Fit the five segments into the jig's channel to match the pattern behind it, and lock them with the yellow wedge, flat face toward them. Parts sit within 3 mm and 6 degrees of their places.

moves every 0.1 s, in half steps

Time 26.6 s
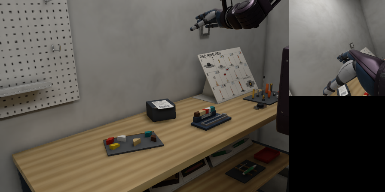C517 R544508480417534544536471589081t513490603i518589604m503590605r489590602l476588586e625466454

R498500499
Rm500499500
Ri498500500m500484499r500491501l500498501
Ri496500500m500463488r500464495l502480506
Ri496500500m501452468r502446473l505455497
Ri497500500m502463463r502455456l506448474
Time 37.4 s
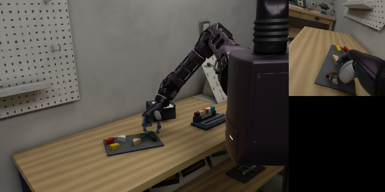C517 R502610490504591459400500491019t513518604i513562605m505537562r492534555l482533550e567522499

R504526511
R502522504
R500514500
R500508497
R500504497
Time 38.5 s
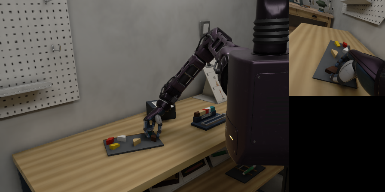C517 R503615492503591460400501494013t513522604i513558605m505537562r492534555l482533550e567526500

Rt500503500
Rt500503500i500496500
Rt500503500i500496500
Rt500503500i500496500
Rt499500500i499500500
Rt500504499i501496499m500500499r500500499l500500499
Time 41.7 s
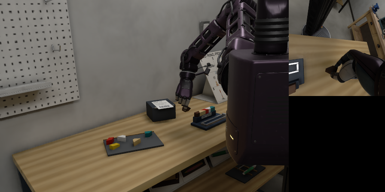C517 R540592509493594534483532407007t513526604i513553605m506538553r491536547l482535542e583498486

R554508531487444450500
R550512530483448450500
R548516529483448450500e432536531
R550522527483448450500e415534526
R551530526483450452500e407532520
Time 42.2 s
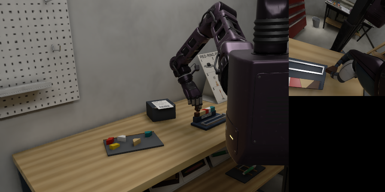C517 R553596517519595523536515408007t513526604i513553605m506538553r491536547l482535542e568504493

R546538522487454458500e411536516
R538542519492460467500e426540515
R529546512496470479500e446540512
R518540506498482489500e461532508
R509528502499492494500e475522504
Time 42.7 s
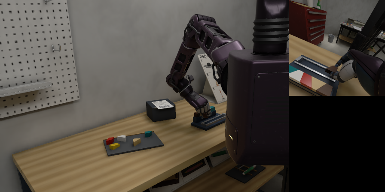C517 R561606520533591524560499420007t513526604i513553605m506538553r491536547l482535542e551512496

R501512498e486512502
R500504497
hold
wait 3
R499504494
R500512493502498501500
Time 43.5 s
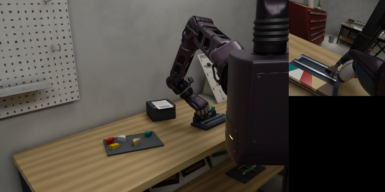C517 R561607520533591524561499420007t513526604i513553605m506538553r491536547l482535542e550514496

R500518493
R500520497
R500518497
R500516497
R498512496
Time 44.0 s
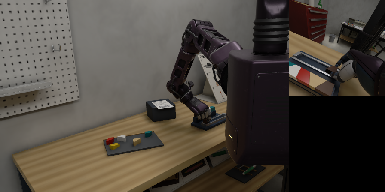C517 R561612520533591525561499421007t513526604i513553605m506538553r491536547l482535542e550517497

R497508498
R498506496
hold
hold
hold
